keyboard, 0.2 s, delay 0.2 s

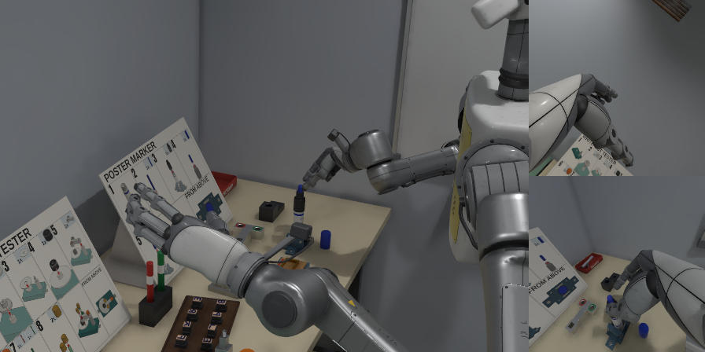R 140 887 1977, -66 75 7, 10 0 99, 18, tips 15 27 134, 16 74 135, 7 47 74, -11 44 67. L -103 557 1141, -37 -3 93, 85 38 36, 104, tips 9 10 133, 25 -112 135, 7 -113 135, -11 -113 131. Base. Camera 1069, 2 41 91, 100 -4 0

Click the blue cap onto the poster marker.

R> d32 f27 s6 e4 l1 z12 thumb 0 1 0 L> d1
